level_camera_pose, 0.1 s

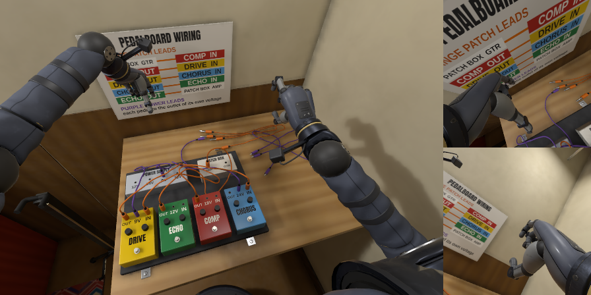R 140 314 453, -24 50 83, -13 -86 49, 34, tips 15 13 110, 15 81 111, 7 43 74, -10 40 66, -22 39 60. L -233 379 545, 27 96 -9, 18 -15 -97, 71, tips 15 12 123, 15 -106 123, 6 -43 74, -10 -40 66, -21 -39 60. Base. Head -16 48. Camera 615, 0 75 67, 100 0 0
R535579363476550583487414549034t500500500i500500500m500500500r500500500l500500500 L442595386527596491518485403071t500500500i500500500m500500500r500500500l500500500 B500500500 E500500

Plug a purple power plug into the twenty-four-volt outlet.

Ri500500499m500500499r500500499 L457584393535593504527494404071i500501500r500500499
